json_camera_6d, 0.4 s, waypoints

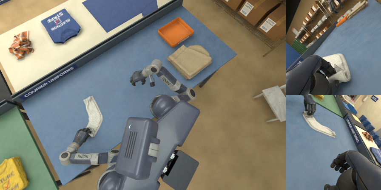R -31 -82 1136, 1 34 94, -100 7 -1, 44, tips 15 17 124, 21 76 125, 4 76 125, -13 77 122, -28 79 109. L -404 292 1170, 12 -1 99, -32 95 5, 5, tips 17 -40 122, 21 -59 124, 4 -61 124, -13 -57 122, -28 -58 110. Base. Camera 2016, -1 -33 -94
{"right": {"position": [-0.031, -0.082, 1.136], "rotation": [0.069, 0.939, -0.337, -0.998, 0.070, -0.010], "gripper": 0.044, "thumb": [0.015, 0.017, 0.124], "index": [0.021, 0.076, 0.125], "middle": [0.004, 0.076, 0.125], "ring": [-0.013, 0.077, 0.122], "little": [-0.028, 0.079, 0.109]}, "left": {"position": [-0.404, 0.292, 1.170], "rotation": [0.938, 0.327, -0.115, -0.323, 0.945, 0.049], "gripper": 0.005, "thumb": [0.017, -0.040, 0.122], "index": [0.021, -0.059, 0.124], "middle": [0.004, -0.061, 0.124], "ring": [-0.013, -0.057, 0.122], "little": [-0.028, -0.058, 0.110]}, "base": [0.000, 0.000, 0.000]}

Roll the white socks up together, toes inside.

{"right": {"position": [-0.031, -0.082, 1.136], "rotation": [0.069, 0.939, -0.337, -0.998, 0.069, -0.010], "gripper": 0.044, "thumb": [0.015, 0.017, 0.124], "index": [0.021, 0.076, 0.125], "middle": [0.004, 0.076, 0.125], "ring": [-0.012, 0.077, 0.122], "little": [-0.028, 0.078, 0.109]}, "left": {"position": [-0.404, 0.288, 1.164], "rotation": [0.937, 0.333, -0.106, -0.342, 0.936, -0.082], "gripper": 0.000, "thumb": [0.017, -0.047, 0.120], "index": [0.021, -0.053, 0.123], "middle": [0.004, -0.059, 0.123], "ring": [-0.013, -0.056, 0.122], "little": [-0.028, -0.057, 0.110]}, "base": [0.000, 0.000, 0.000]}
